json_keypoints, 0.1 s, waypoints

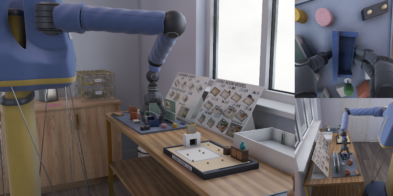R 602 -5 30, -1 0 -100, -100 7 1, 61, tips 0 -43 176, 15 41 178, -15 41 178. Base. Camera 196 -1858 508, 19 96 -18, 98 -20 -2
{"arm": {"points": [603.3, -4.8, 149.8, 642.3, -7.9, 29.3, 561.3, -2.1, 30.3], "thumb": [0.0, -42.5, 176.2], "index": [15.2, 41.3, 178.1], "middle": [-15.2, 41.0, 178.1]}, "base": [0.0, 0.0, 0.000]}

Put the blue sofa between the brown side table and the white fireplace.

{"arm": {"points": [603.5, -4.9, 147.4, 638.1, -7.5, 26.8, 564.2, -3.0, 28.2], "thumb": [0.0, -38.1, 176.3], "index": [15.2, 36.9, 178.1], "middle": [-15.2, 36.5, 178.1]}, "base": [0.0, 0.7, 0.001]}
